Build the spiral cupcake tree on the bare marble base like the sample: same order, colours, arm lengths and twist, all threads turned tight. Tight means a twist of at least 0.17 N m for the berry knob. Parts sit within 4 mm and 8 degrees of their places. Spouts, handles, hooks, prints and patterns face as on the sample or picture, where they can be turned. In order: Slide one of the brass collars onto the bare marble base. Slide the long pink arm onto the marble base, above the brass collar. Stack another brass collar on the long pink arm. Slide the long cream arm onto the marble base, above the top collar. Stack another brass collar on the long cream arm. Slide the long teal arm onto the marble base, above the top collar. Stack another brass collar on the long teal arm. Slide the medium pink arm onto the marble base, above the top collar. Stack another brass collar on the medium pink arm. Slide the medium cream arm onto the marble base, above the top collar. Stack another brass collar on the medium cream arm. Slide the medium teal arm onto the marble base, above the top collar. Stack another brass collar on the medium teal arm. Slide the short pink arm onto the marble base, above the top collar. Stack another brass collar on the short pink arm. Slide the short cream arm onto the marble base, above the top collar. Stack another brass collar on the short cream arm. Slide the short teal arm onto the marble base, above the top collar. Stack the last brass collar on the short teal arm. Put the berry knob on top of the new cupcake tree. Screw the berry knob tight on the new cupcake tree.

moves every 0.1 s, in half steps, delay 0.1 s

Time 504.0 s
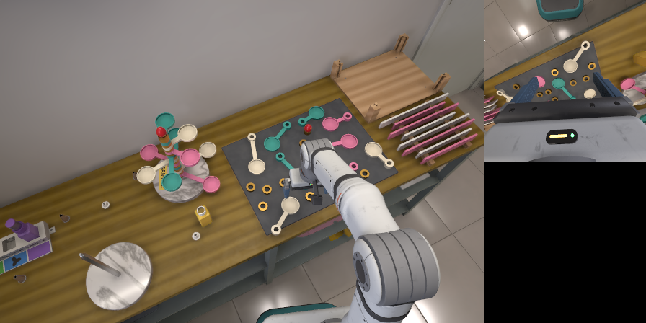C561 R533738352500600499401500489110e546628276

hold
R500494500
R500482500e500482500
R500468500e500468500
R500466500e499464502
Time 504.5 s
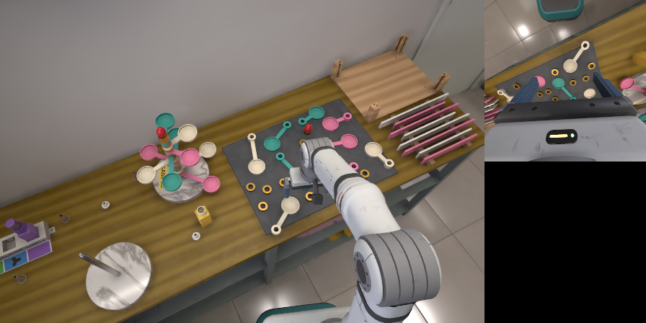C561 R533736352500600499401500489110e546627276

R500482500e499478502
R500494500
hold
hold
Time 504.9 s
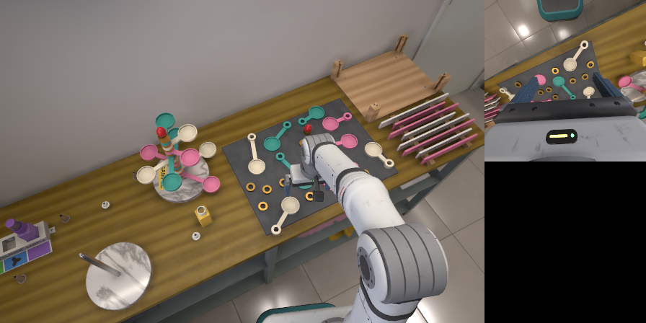C561 R533733352500600499401500489110e546622276

hold
B501500502
B507500513
B518500531
B528501554
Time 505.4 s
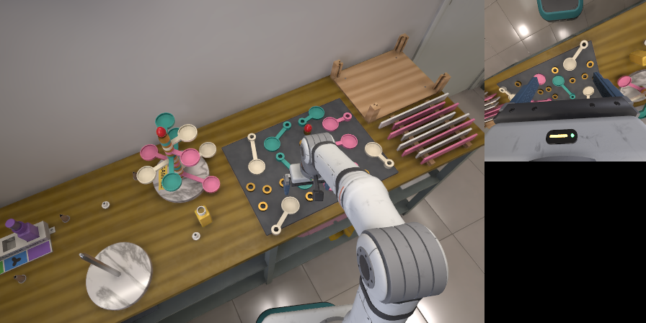C561 R532732353500600500401500488110e545622277

R496502505 B536502572
R496500500 B540503586
B539504588
B534504581
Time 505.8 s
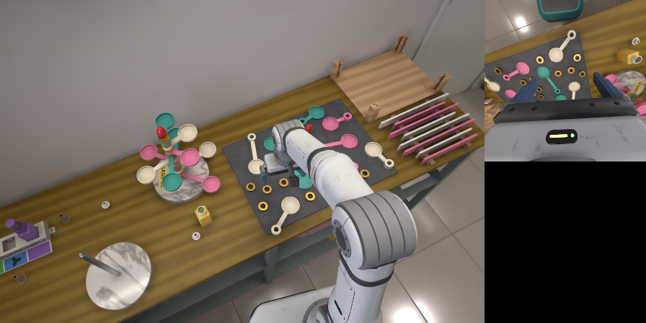C561 R513732363500600499403500475110e538622288

B524504565
B513507537
R503500500
hold
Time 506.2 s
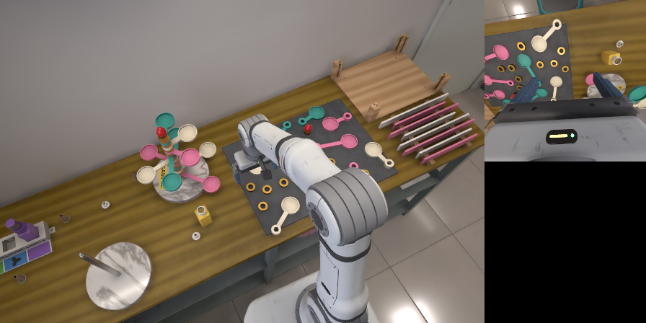C561 R496733366500600499408500461110e530622297

R506498499
hold
hold
hold
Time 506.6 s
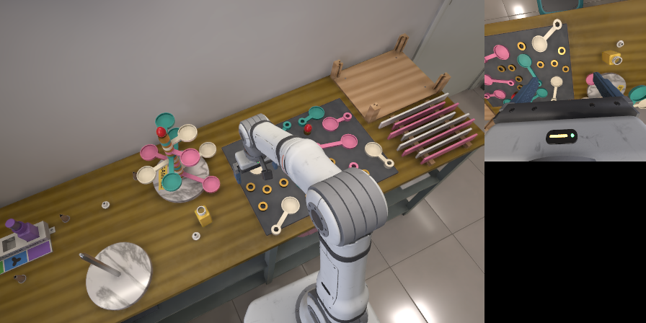C561 R496733366500600499408500461110e530622297

B500500500
B505500504
B513500512
B519500519
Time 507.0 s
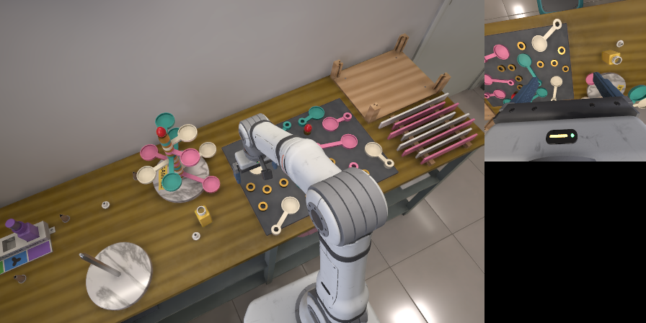C561 R496732366500600499408500461110e530622297

B517500516
hold
hold
hold
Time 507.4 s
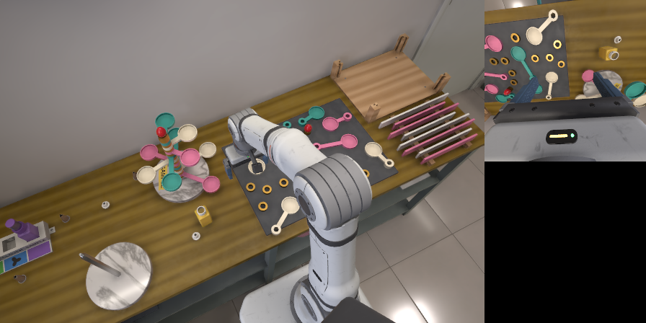C561 R490733370500600499409500458110e526622302

hold
hold
hold
hold
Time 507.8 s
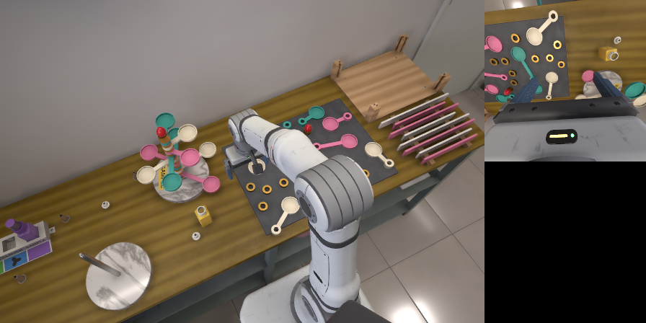C561 R490733370500600499409500458110e526622302

hold
hold
hold
R519504503500500500460 B500500500
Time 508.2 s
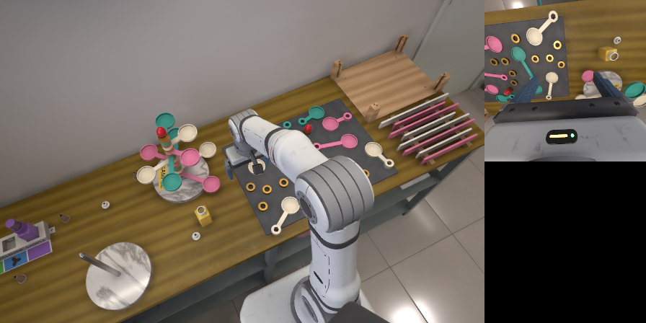C561 R490733370500600499409500458110e526622302

R543508509499500499460
R572520516494500497460
R589528518488500495460
R597540520485500492460
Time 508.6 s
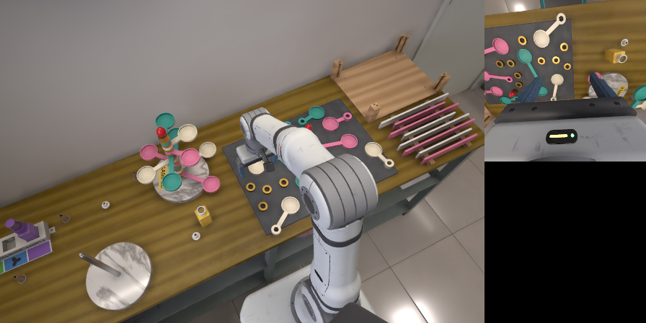C561 R500735372501600497409500458092e528622303

R600546523481500491461
R600550523480500490500
R600552523478500488500
R599552522478500488500
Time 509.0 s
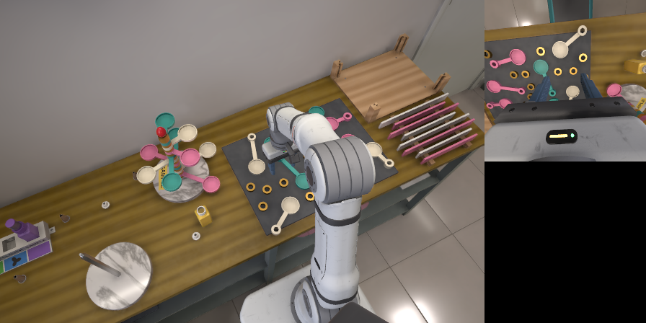C561 R519744376506598484409499458056e530626314

R599552522478500488500
R599550522480500490500
R600546523481500488500
R602544521481500488500
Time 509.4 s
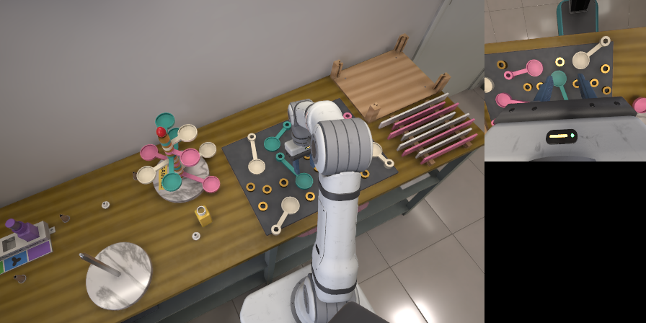C561 R539754381513594469409499458049e535634330

R603540523480500490500
R605538524481498491500
R605534524482498490500
R606530523482500490500
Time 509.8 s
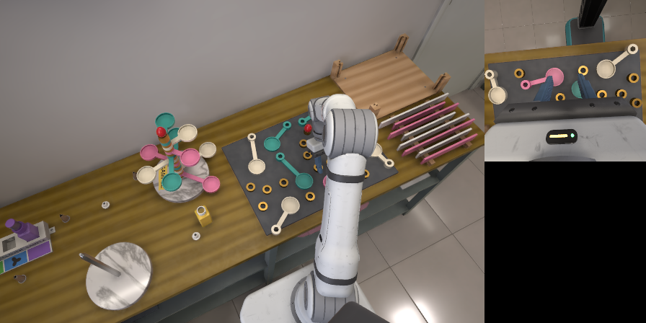C561 R560762385519588457409499458049e543644344

R606528523480500490500
R608528524480500490500
R605530524480500490500
R602534524482500490500
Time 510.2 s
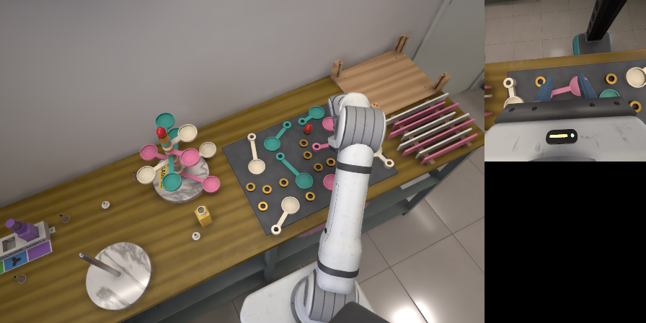C561 R581768390524580445409499458049e553656354

R598542523484498491500
R583556518485498492500
R563566514490498493500
R534562507494500495500
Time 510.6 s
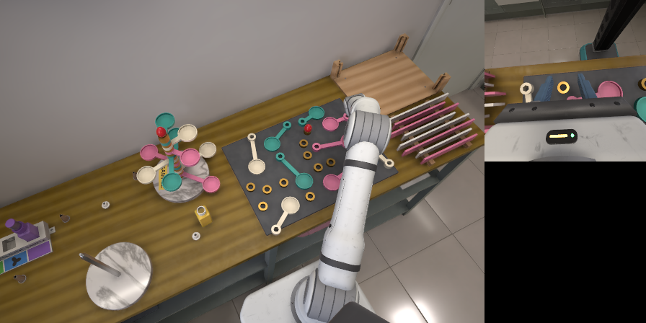C561 R599778394528572436409499458049e563673363

R513550504
R501532501
R499520501
R500508500
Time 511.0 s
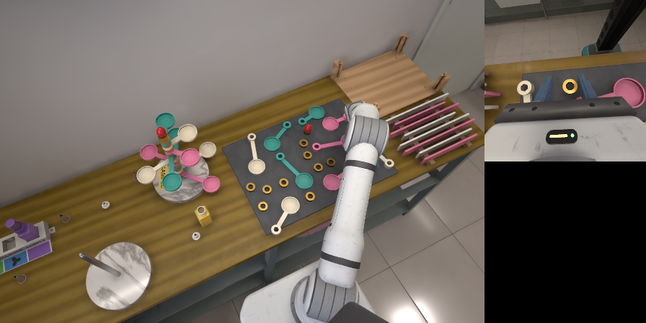C561 R602787395529570435409500458049e566683367

hold
hold
hold
R491512498
R484522497
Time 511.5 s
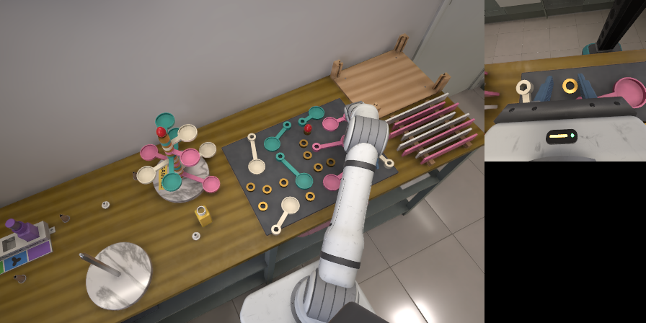C561 R602787395530570435409500458049e566684367

R486532498
R494530500
R499524499
R500516497
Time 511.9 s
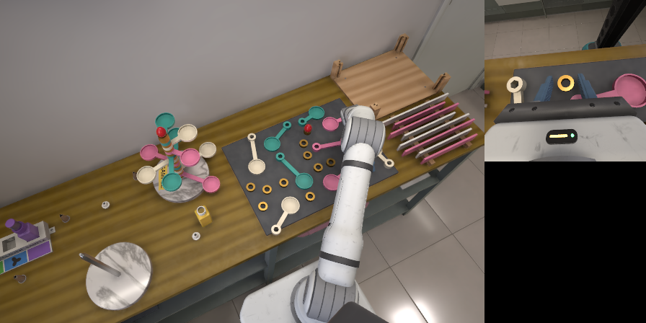C561 R600793395530570435409500458049e565687368

hold
hold
R501500501
R500500500500500500479
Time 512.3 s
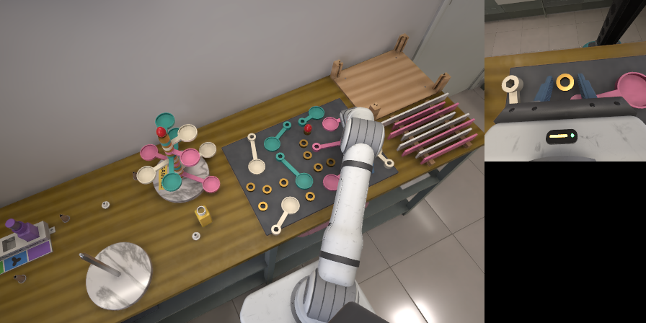C561 R600795395530570435409500458049e565688369

R500500500
hold
hold
hold
hold
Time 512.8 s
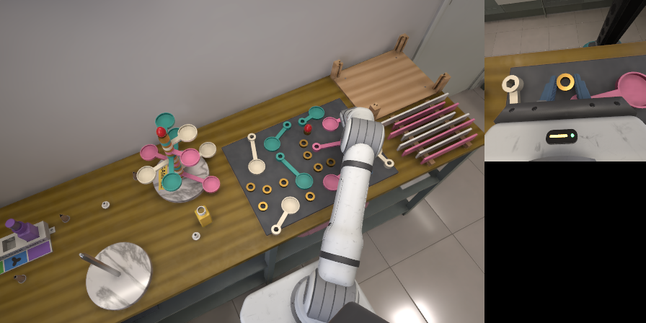C561 R600795395530570435409500458034e565688369

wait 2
R500478500
R499454499
R481430491500502500500
R458424481499508501500
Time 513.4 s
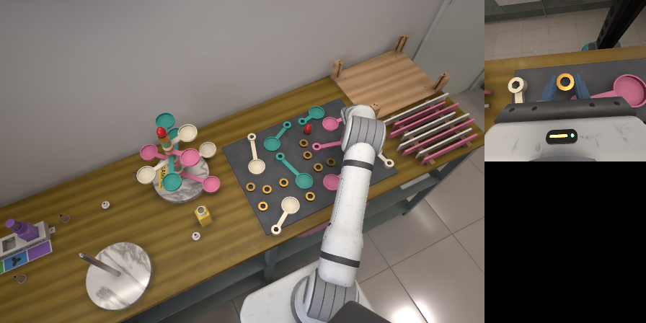C561 R600791395530570436409500458033e565685368

R428428473500512500500
R407442463500516500500
R394454456500518500500
R390462455499520501500
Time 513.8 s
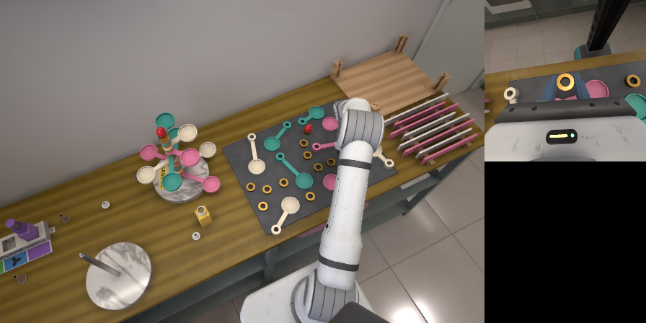C561 R585776388524571434406500466033e558671363

R388466454499522501500
R387470452499522501500
R386472454499520501500
R386476454499520501500
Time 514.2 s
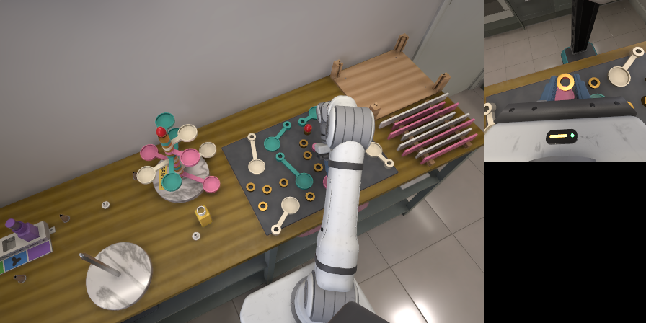C561 R566770380516571431403500477033e549661358

R387476455500520500500
R387476455500522500500
R386474454499522501500
R386476454499522501500
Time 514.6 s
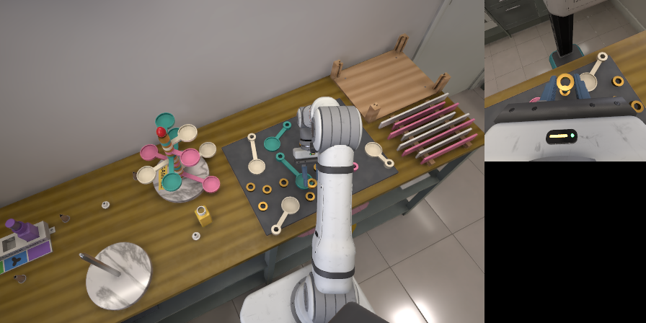C561 R540765370506570429400500492033e539653353

R386474454499520501500
R387474455500520500500
R387472455500520500500
R387470455500522500500
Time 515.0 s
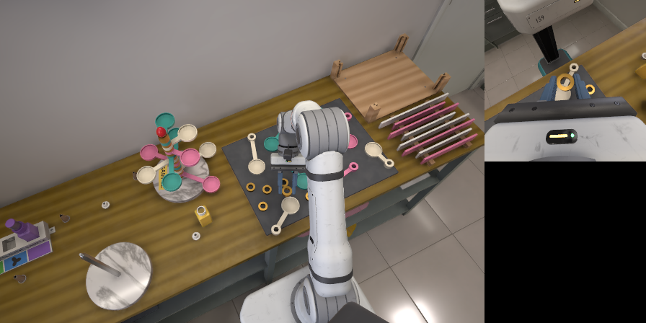C561 R518760361496570429400501506033e530647346

R387468455499522501500
R387468455499522501500
R389468457500520503500
R389466456501520501500
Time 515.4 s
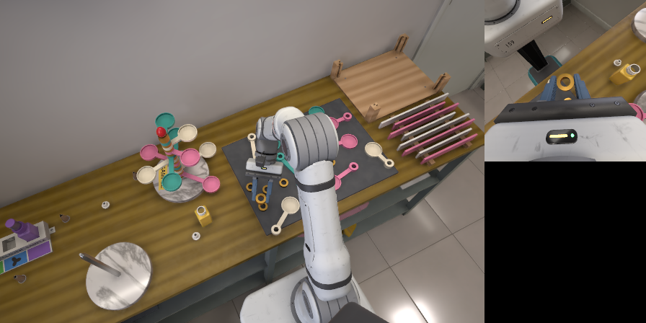C561 R499754353488570430402501518033e522641338

R389464457500520500500
R389462456499522501500
R389460459499522501500
R390458458499520501500
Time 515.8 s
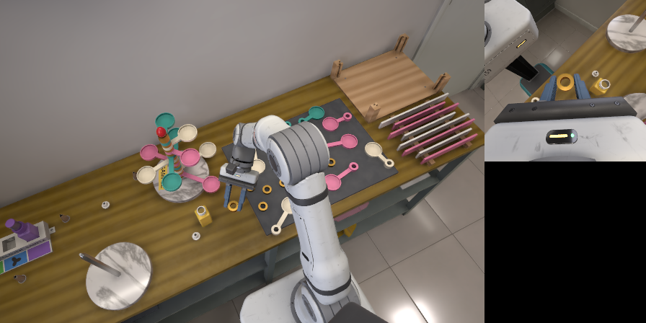C561 R477747344479570432405501531033e515636328

R390456458500520500500
R390458458501520501500
R392456459501520501500
R392454459499520501500
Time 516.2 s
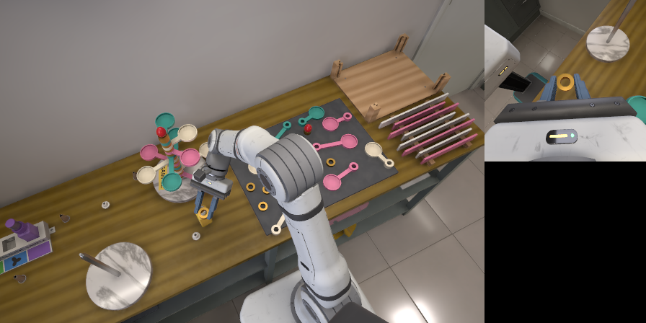C561 R453738334469571437410501545033e511632319

R392452459499520501500
R392452459499520501500
R392452459501520501500
R392454459501520501500
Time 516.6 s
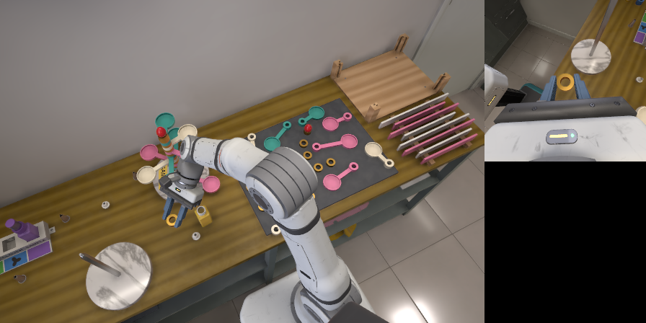C561 R432729326461571441417501556033e507630311

R392454459499520501500
R392454459499520501500
R390456461499520501500
R390458461501520501500
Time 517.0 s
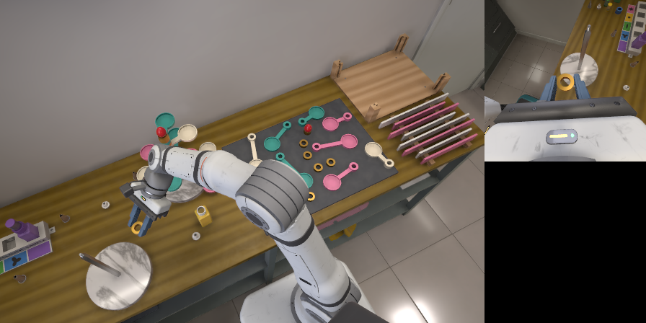C561 R411720318454571447425501566033e503629304

R389462459501520501500
R389466456501520501500
R390482455499520501500
R397498459499518501500
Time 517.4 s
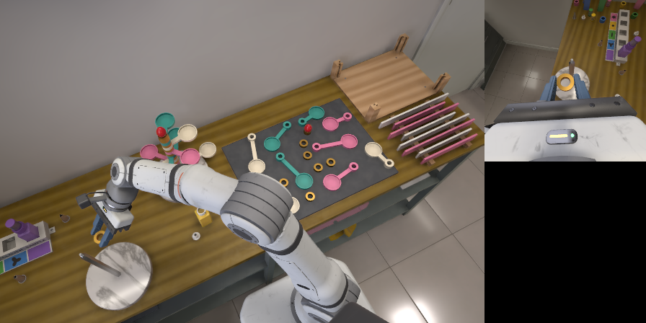C561 R393714310448571453433501574033e497631299

R426520471499512501500
R457532483
R483532492
R491522498
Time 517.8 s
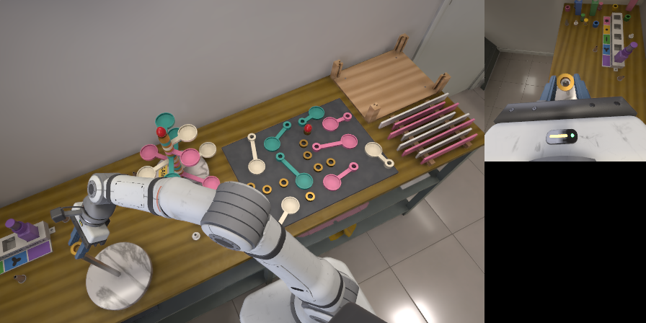C561 R377718304444571457439501580033e488635298

R496510499
hold
hold
hold
R499504499
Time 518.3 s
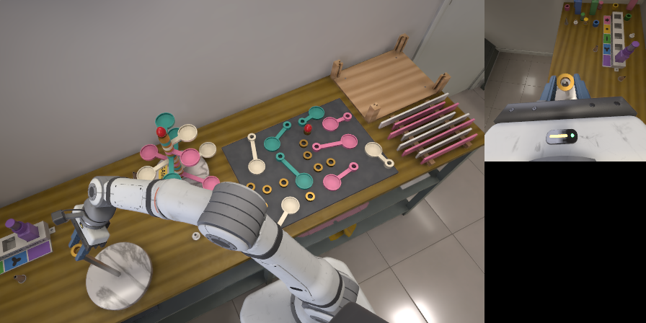C561 R376720303444571457440501580033e486636298

R497508497
R497510495
R497510495
R498510496
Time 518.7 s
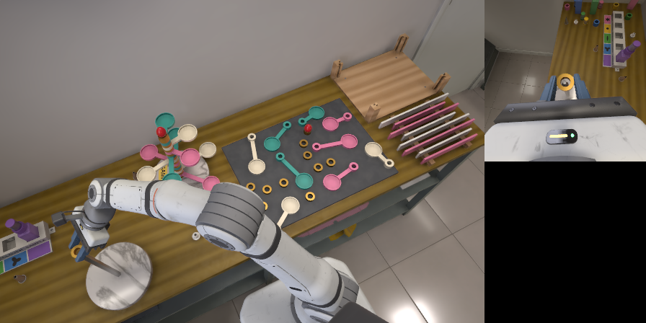C561 R376721303444571457440501580033e486637298

R499512499
R499512499
R500512500
R500512500
